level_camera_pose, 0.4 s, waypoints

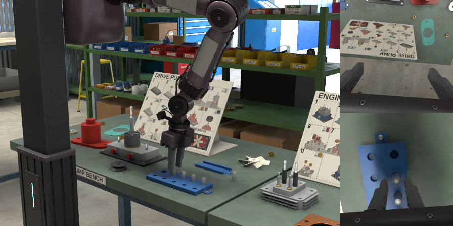R 12 526 1482, -10 99 9, 68 0 74, 27. L -44 25 1960, 0 100 0, -74 0 68, 110. Base. Camera 574, 0 23 97, 100 1 0
R503631620490599509568500574027 L489506740500600500426500568110 B500500500

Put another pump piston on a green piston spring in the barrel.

R503636620
